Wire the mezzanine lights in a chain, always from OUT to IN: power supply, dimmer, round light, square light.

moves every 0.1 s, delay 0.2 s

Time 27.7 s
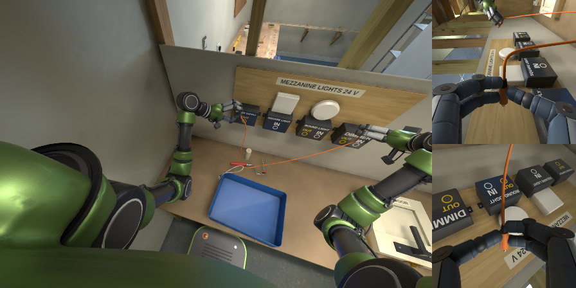C554 R637608341471556577412453501003t500489627i512509630m488510631e599639265 L526609370600503505497599512004t500511626i512490629m488489630e458648302

R534552496473497499500 L511565513500512515500
R534554496472497498500 L511565513499512515500
R535554496472496498500 L510559512500511514500
R534553496473496498500 L508552510500510513500
R531549496475497498500 L506539507500507510500
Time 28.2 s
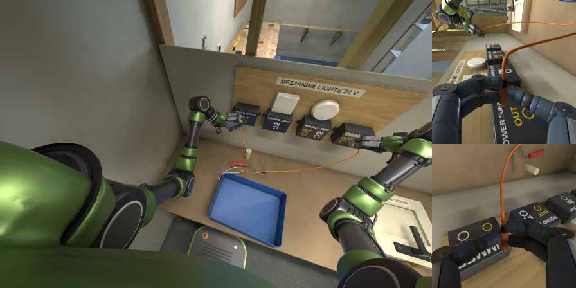C554 R652630339468581549411457513003t500489627i512509630m488510631e603633270 L531636375597523488479597514004t500511626i512490629m488489630e460647305

R526543496478498498500 L504527504500505507500
R519532497484498498500 L502515502
R513521498489499498500
R507511499494499499500 L499502499500500501500
hold
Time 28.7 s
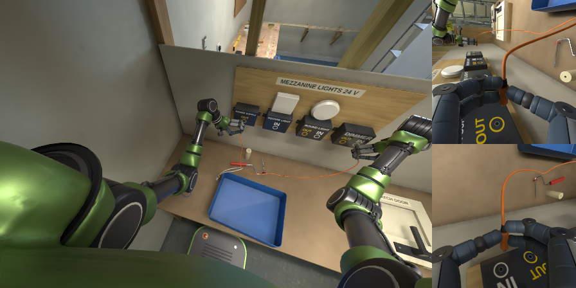C554 R663650337468593518409464522003t500489627i512509630m488510631e607626276 L533650378592533479469594516004t500511626i512490629m488489630e463644308

hold
hold
hold
hold
hold
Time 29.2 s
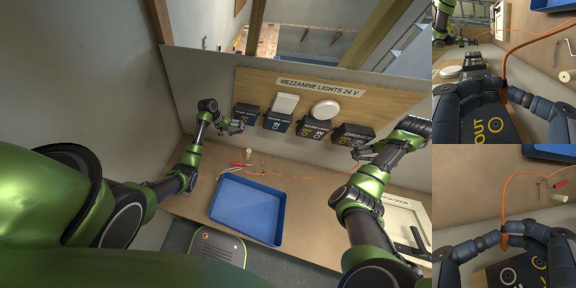C554 R665651337468594515409466523003t500489627i512509630m488510631e608624278 L533650378592534479469594516004t500511626i512490629m488489630e464644309

hold
L500498503
L502496507
L504493511
L505492514
L505494515
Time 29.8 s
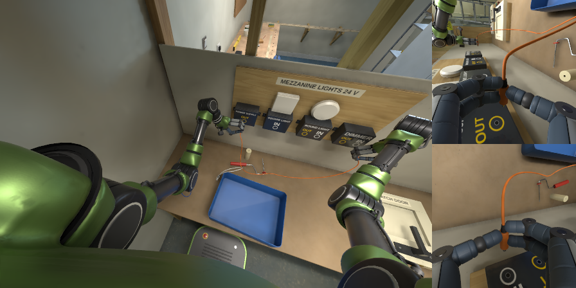C554 R665651337469594515409466523003t500489627i512509630m488510631e608624278 L534650379592534479469594516004t500511626i512490629m488489630e464643310

L504497515
L503499512
L503499510
L502500508
L502500507
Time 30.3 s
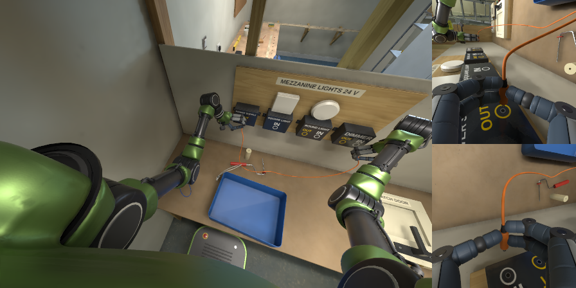C554 R665651337469594515409466523003t500489627i512509630m488510631e608624278 L536647385592534479469594516004t500511626i512490629m488489630e466638315

L501500507
L502500507
L502501508
L502500508
hold
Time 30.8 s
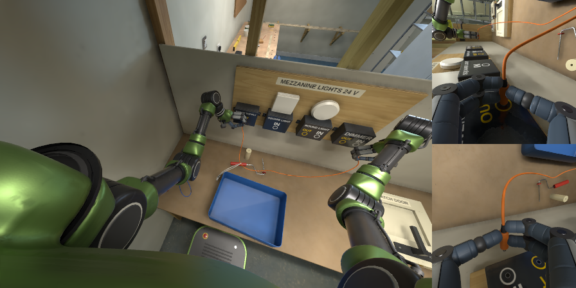C554 R665651338469594515409466523003t500489627i512509630m488510631e608624278 L537647389592534479469594516004t500511626i512490630m488489630e467636319

hold
L500500503
hold
hold
hold
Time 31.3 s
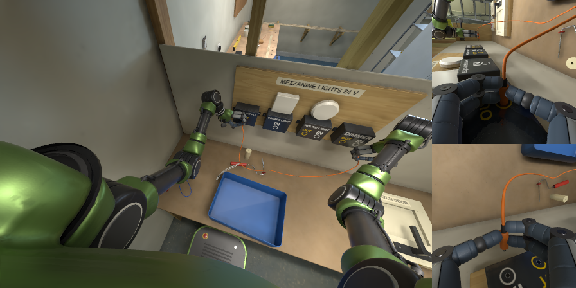C554 R665651338469594515409466523003t500489627i512509630m488510631e608624278 L537647390592534479469594516004t500511626i512490630m488489630e467635320

hold
L499500501
L499500499
L499500498
hold
hold
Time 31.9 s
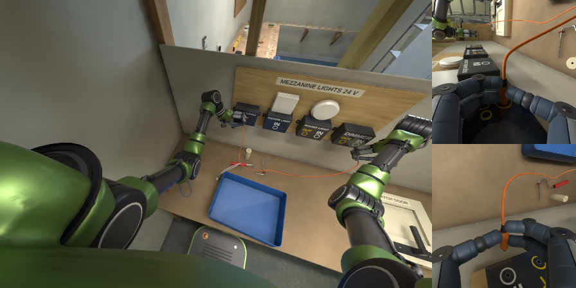C554 R665651338469594515409466523003t500489627i512509630m488510631e608624278 L537647390592534479469594516004t500511626i512490630m488489630e467636319

hold
R501498502 Lt500488492i500511494m500512493
R502496505 Lt500496498i500502498m500504497
R504493510 Lt500506502i500493500m500494499
R504491513 Lt500510503i500490501m500491500
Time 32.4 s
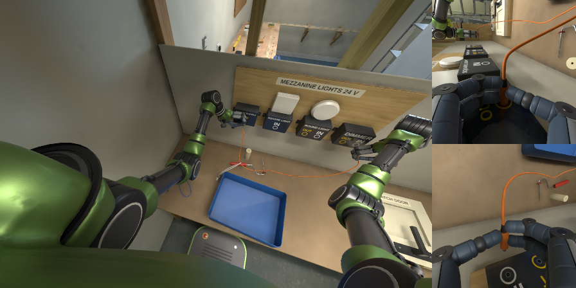C554 R665651338468594515409466523003t500489627i512509630m488510631e608623278 L537647389592534479469594516004t500511626i512490630m488489630e467636318

R504493515 Lt500511503i500490501m500491500
R504495514501501499500 L499501499t500507502i500494501m500495501
R503499512 L496500499t500502500i500498500
R503499510 L492498500
R502500508 L486496499t500499500
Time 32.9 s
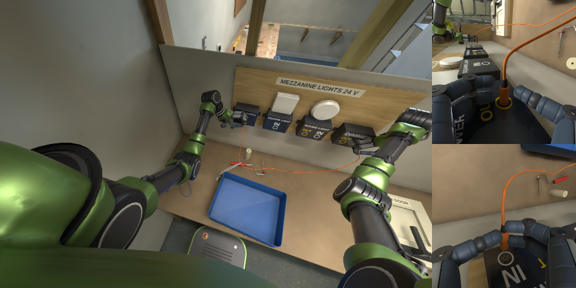C554 R667648344469594515409466523003t500489627i512509630m488510631e610618282 L537647389592534479469594516025t500522630i512480631m488480630e467636318

R502500507 L480494499
R501500507 L473492497
R501500506 L468490495
R502500506t500512493i500490494m500487492 L470491495
R502500506t500509495i500491495m500489493 L476494496
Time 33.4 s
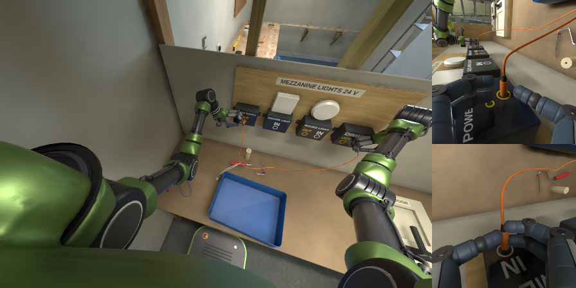C554 R669648347469594515409466523002t500490626i512509630m488511631e611614284 L531645389592534479469594516024t500521629i512480631m488480631e464637318

Rt500507497i500493497m500491495 L486497497
R501501505t500505499i500495498m500493496
Rt500502500i500497498m500495497
Rt500501500i500498498
hold
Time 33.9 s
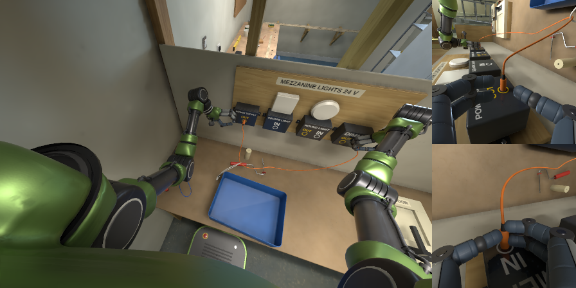C554 R669648349469594516409466523004t500489628i512509631m488512632e612612285 L522642388592534479469594516024t500521630i512480631m488480631e460638317

hold
Rm500495498
L500501501
L501501501
hold
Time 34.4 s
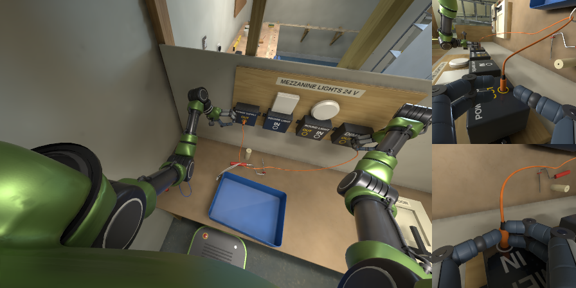C554 R669648349469594516409466523005t500488628i512509630m488511631e612612286 L522642387592534479469594516024t500521630i512480631m488480631e460638317

hold
hold
hold
hold
R500502503
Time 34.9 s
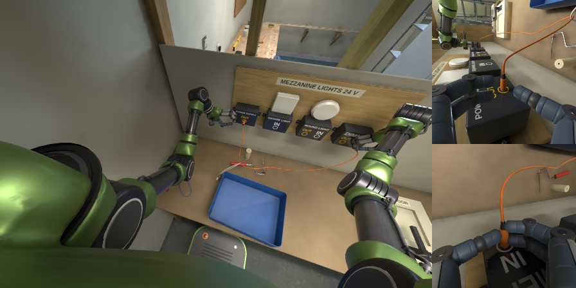C554 R669648349469594516409466523005t500488628i512509630m488511631e612612286 L522642388592534479469594516024t500521630i512480631m488480631e460638318

R501502505
R501501507
R502501508
hold
hold
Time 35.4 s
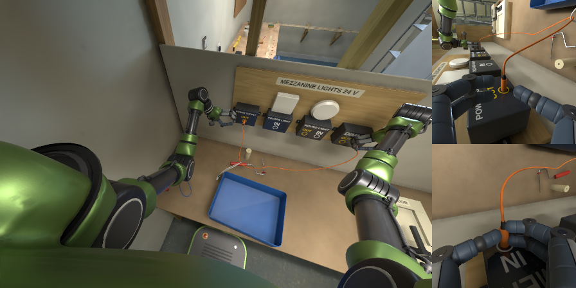C554 R670648350469594515409466523005t500488628i512510630m488511631e612611287 L522642388592534479469594516024t500521630i512480631m488480631e461638318

hold
R500502502
R499502497
R498502497
R498502497
hold
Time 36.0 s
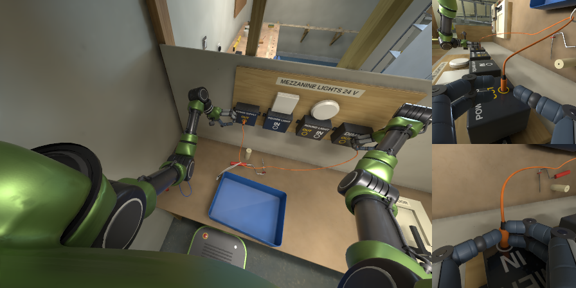C554 R669648350470594516409466523005t500489628i512510630m488511632e612612286 L522642388592534479469594516024t500521630i512480631m488480631e461638318

hold
hold
Ri500498500m500497499 L496500497
Rt500501500i500499500m500499500 L492498495
Rt500499500i500501500m500501500 L486495492502499499500
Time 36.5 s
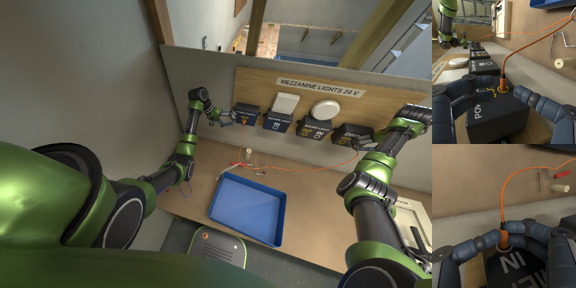C554 R669648349470594516409466523005t500488628i512509630m488511631e611613285 L522642388592534479469594516024t500521630i512480631m488480631e460638317

Rt500498500i500502500m500502500 L482491490504497498500
Rt500496500i500504500m500503500 L480487485506495497500
R499501498t500495500i500505500m500504500 L482482480508493497500
R500498498t500492501i500508500m500509499 L489478472509491496500
R501494497t500495501m500506499 L495475465510489496500
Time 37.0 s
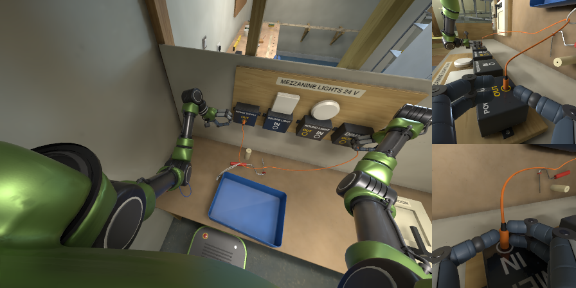C554 R669648349469594516409466523010t500485628i512512630m488514632e611613285 L516639384593533485470593519024t500521630i512480631m488480631e457641313

R502489494 L498476459509488497500
R503485490 L497483456508487499500
R503479484i500501500 L491499455506485504500
R501475479 L485518455504483509500
R495475472499499500500 L477540454500481515500
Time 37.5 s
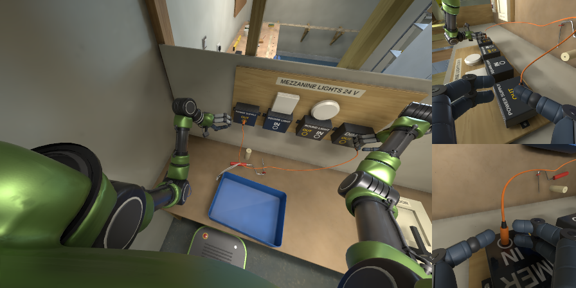C554 R670644347469594516409466523023t500480629i512519630m488520631e612612284 L513629369595531506468591527024t500521630i512480631m488480631e455651297

R488478467499498499500 L471558451496479519500
R480483464499497497500 L467570446492477522500
R473487464500496494500 L467573444490475523500
R470490466502495490500 L471565452493476520500
R470493469503494487500 L477553465498479516500
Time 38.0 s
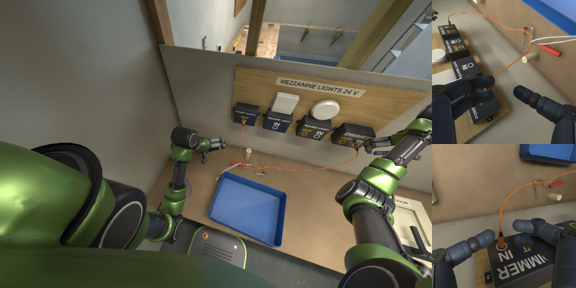C554 R666635334471595515407469521023t500480629i512520630m488520631e611618280 L502651348578554532440580509024t500521630i512480630m488480631e450659267

R468495472502493486500 L484538479501484511500
R465497476501493486500 L490525488502489508500
R458500484501493488500 L494513494
R451505493501493490500
R442511503500493493500
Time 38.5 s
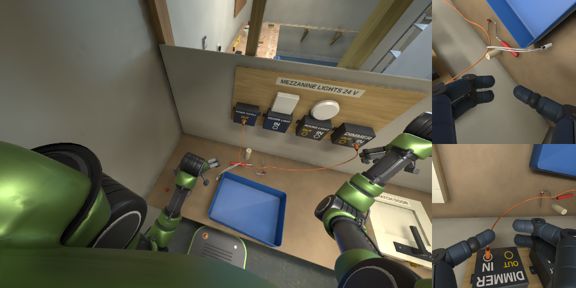C554 R653632322489598516402487512023t500480629i512520630m488520631e600634272 L494670337554569548426566489024t500521630i512480630m488480631e440657244

R435516511500494495500
R431520517499494497500
R429522518499494497500
R428523517498494498500
R428524516498494498500 L500501499
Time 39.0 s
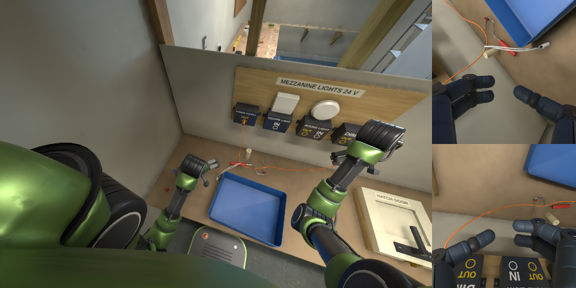C554 R627637325498599516400497502023t500480629i512520630m488520631e582645268 L494671336553569549426566488024t500521630i512480630m488480631e439657242

R429524515498494498500
R430524514498494497500
R431524514498495497500
R433524514498495496500
R436523516499494494500
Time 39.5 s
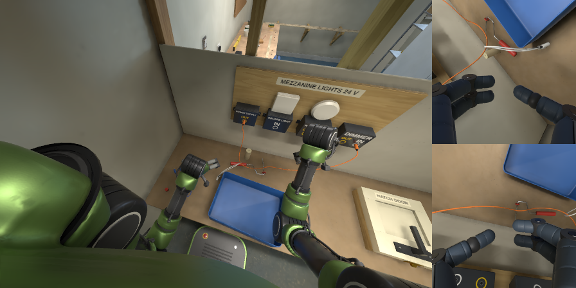C554 R596647332501599513400502493023t500480629i512520630m488520631e564651263 L494671336553569549426566488024t500521630i512480630m488480631e439657242

R438523519500493493500
R440522521501492492500
R441522522502492492500
R441521522502492492500
R442520522502493492500
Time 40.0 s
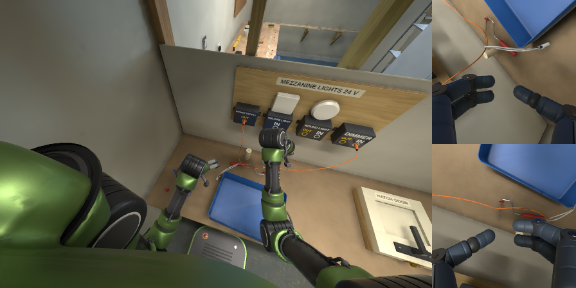C554 R569657340511599512402513484023t500480629i512520630m488520631e553653260 L494671336553569549426566488024t500521630i512480630m488480631e439657243

R447518520502493493500
R454516517502494494500
R466512512502495496500
R477509508501497497500
R488505504
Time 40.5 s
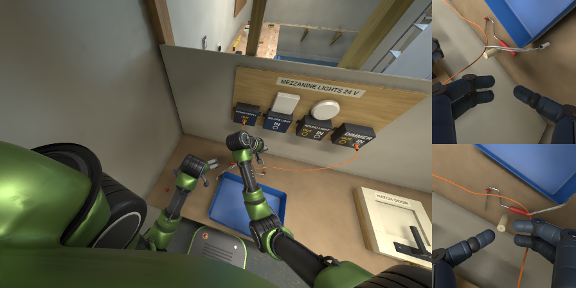C554 R546665349521596517406524474023t500480629i512520630m488520631e544652261 L494671336553569549426566488024t500521630i512480630m488480631e440657242

hold
hold
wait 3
R501501499
hold
R501501499 L500501498
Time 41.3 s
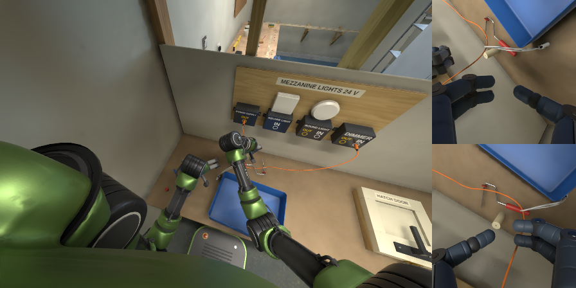C554 R541666351522596517407526473023t500480629i512520630m488520631e541651262 L494671336553569549426566488024t500521630i512480630m488480631e439657242

R501501499
hold
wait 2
B500500503
B501500511
B502499523
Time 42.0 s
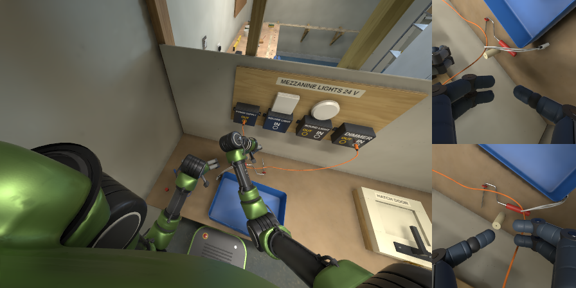C554 R542667351522596517407526473023t500480629i512520630m488520631e541651262 L494671336553569549426566488024t500521630i512480630m488480631e439657242

B503498535
B504498546
B505498556
B505498564
B505497570
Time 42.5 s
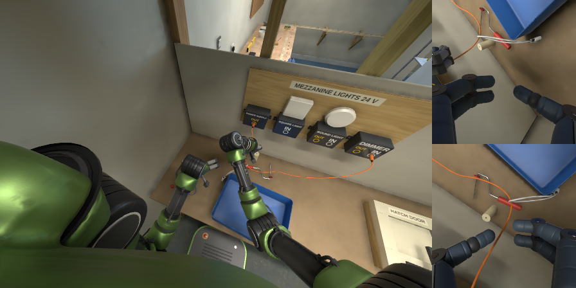C554 R542667351522596517407526473023t500480629i512520630m488520631e541651262 L494671336553569549426566488024t500521630i512480630m488480631e439657242

B506497574
L500500499 B507497577
B507498577
B506498575
B505497572
